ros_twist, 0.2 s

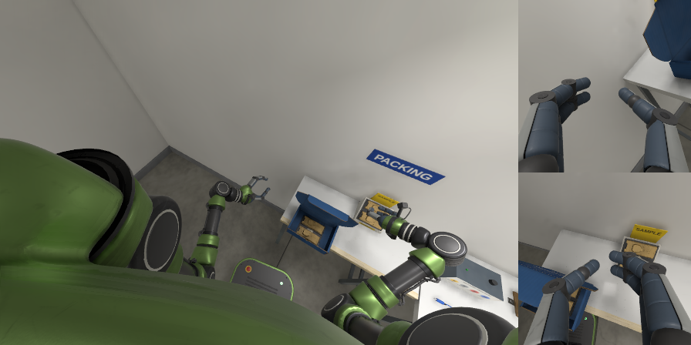R 505 -335 282, 69 12 -71, 18 -98 0, 14, tips 0 -16 145, 12 15 147, -12 15 147. L 503 143 198, 80 -57 -15, -50 -51 -71, 40, tips 0 29 146, 12 -28 146, -12 -28 146. Base. Camera 108 30 963, 50 19 -85, 35 -94 0

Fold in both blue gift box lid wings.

right_twist: {linear: {x: -0.018, y: -0.016, z: 0.003}, angular: {x: 0.01, y: -0.02, z: 0.00}}
right_gripper: {position: 0.014}
right_thumb: {thumb_x: 0.000, thumb_y: 0.000, thumb_z: 0.000}
right_index: {index_x: 0.000, index_y: 0.000, index_z: 0.000}
right_middle: {middle_x: 0.000, middle_y: 0.000, middle_z: 0.000}
left_twist: {linear: {x: -0.016, y: -0.014, z: 0.010}, angular: {x: 0.01, y: -0.02, z: 0.00}}
left_gripper: {position: 0.040}
left_thumb: {thumb_x: 0.000, thumb_y: 0.000, thumb_z: 0.000}
left_index: {index_x: 0.000, index_y: 0.000, index_z: 0.000}
left_middle: {middle_x: 0.000, middle_y: 0.000, middle_z: 0.000}
cmd_vel: {linear: {x: -0.228, y: -0.108}, angular: {z: -0.35}}
